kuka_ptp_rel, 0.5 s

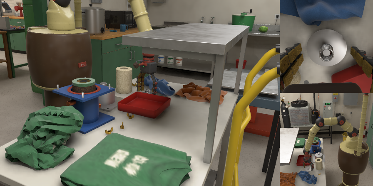R joints -12 44 38 77 0 22 -60, 594 116 17, -1 0 -100, 95 -32 -1, 112. Torso joints 363. Camera 1329 -1020 483, -54 78 -33, 82 57 3

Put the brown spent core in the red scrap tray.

PTP_REL {A1 5.37, A2 -12.28, A3 -1.02, A4 8.27, A5 -0.02, A6 5.07, A7 8.54}
GRIP(111.7)
